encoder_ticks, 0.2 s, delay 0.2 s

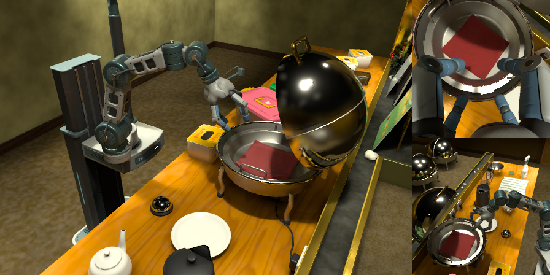R joints 53 -69 7 73 -7 69 120, 610 18 316, 48 18 -86, -6 -97 -24, 81, tips 0 -50 157, 50 0 158, 0 50 158, -50 0 158. Torso joints 536. Camera 1055 -917 886, -43 73 -53, 85 52 1
2651,1262,2124,2879,1970,2836,3419,81,0,-50,157,50,0,158,0,50,158,-50,0,158,536

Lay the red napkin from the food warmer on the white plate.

2467,1342,2255,2768,2270,2829,3415,82,0,-50,157,51,0,158,0,51,158,-51,0,158,537
